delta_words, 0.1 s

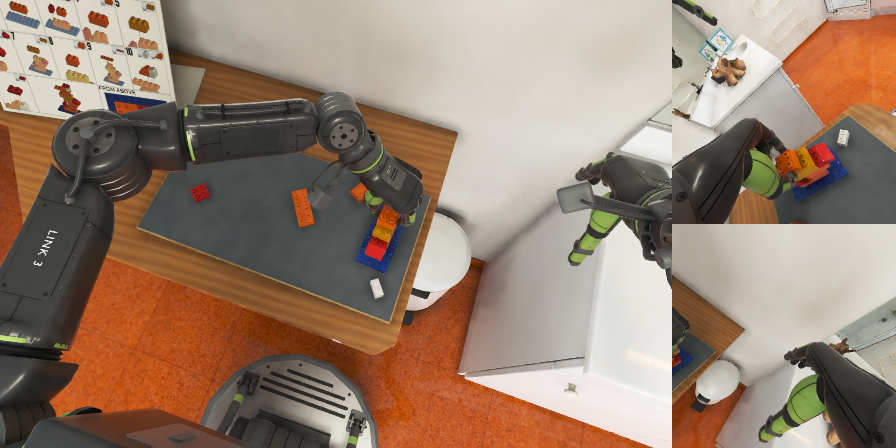R 310 499 206, 0 100 0, 32 0 95, 96, tips 15 -12 123, 21 106 124, 4 106 125, -13 107 122, -28 104 102. L 90 683 279, 0 100 0, -91 0 41, 15, tips 15 -26 124, 15 -67 125, 6 -45 62, -10 -42 56, -22 -42 51. Base. Camera 1563, 0 93 36, 100 0 0

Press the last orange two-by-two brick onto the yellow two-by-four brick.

R away 1 L down 3 tipaway 0 close 1t500501501i500499500m500501501r500500500l500500500 B500500500
